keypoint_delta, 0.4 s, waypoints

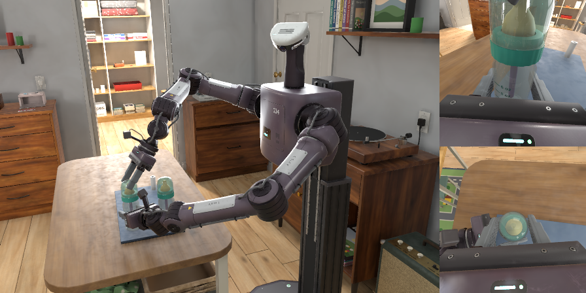R -327 511 1160, -52 80 -29, -50 0 87, 51. L -333 625 1171, -63 20 75, 76 0 64, 57. Base. Camera 698, -1 32 95, 100 3 0

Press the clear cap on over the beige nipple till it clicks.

R497494499501503508508503497 L499500500494499494508499506 B500500500
